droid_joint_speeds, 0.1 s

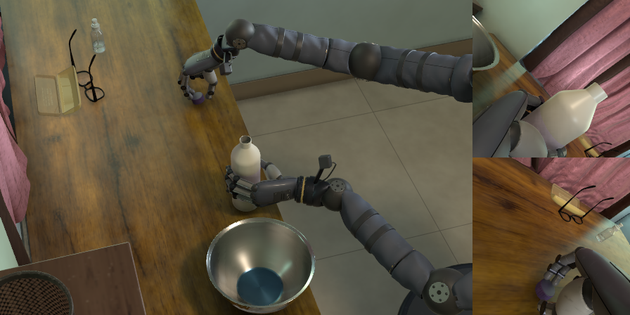R joints 58 50 -23 47 44 -66 5, 646 -622 30, 0 1 -100, 91 -42 0, 30, tips 15 24 125, 24 70 126, 6 68 125, -10 42 60, -21 39 55. L joints 53 -15 -71 62 -40 -43 173, 631 -288 113, 45 -89 0, -89 -45 0, 40, tips 16 -19 124, 21 -75 125, 4 -73 125, -12 -77 121, -27 -90 109. Torso joints 520. Camera 942 828 1419, -18 -65 -74, -96 27 -1

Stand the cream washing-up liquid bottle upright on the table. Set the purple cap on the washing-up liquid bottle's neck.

[-0.01, 0.01, 0.00, 0.03, 0.00, -0.01, 0.02, 0.47, 0.000, 0.000, 0.000, -0.003, 0.014, 0.001, 0.000, 0.024, -0.003, 0.000, 0.000, 0.000, 0.000, 0.000, 0.000, 0.00, 0.01, 0.00, 0.02, 0.00, -0.01, -0.01, 0.74, 0.000, 0.000, 0.000, 0.000, 0.000, 0.000, 0.000, 0.000, 0.000, 0.000, 0.000, 0.000, 0.000, 0.000, 0.000, 0.000]
